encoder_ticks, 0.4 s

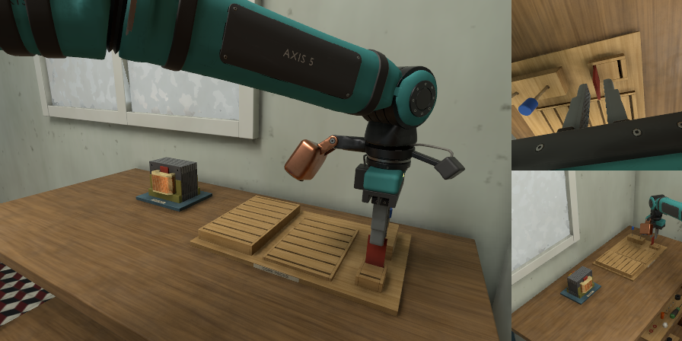R joints 59 18 85 1 75 -125, 472 -666 89, 4 -2 -100, -91 40 -4, 20. Camera -12 -509 324, 96 10 -27, 11 -99 1
2715,2252,3011,2063,2902,624,20

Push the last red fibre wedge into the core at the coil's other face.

2715,2252,3011,2063,2903,625,0
